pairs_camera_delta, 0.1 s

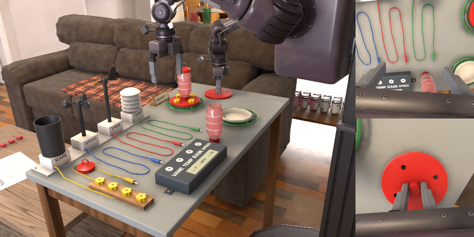R 193 -134 1618, 4 91 41, 17 -41 89, 23. L -35 -148 1163, 4 91 41, 68 -33 66, 110. Base. Camera 577, -4 -91 -41

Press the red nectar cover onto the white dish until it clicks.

R: position x=+0 y=-22 z=-15 rotation rx=+0.0 ry=+0.0 rz=+0.1 grip=-22 | L: position x=+0 y=+0 z=+0 rotation rx=+0.1 ry=+0.0 rz=+0.0 | base forward=+0 left=+0 turn_left=+0.0
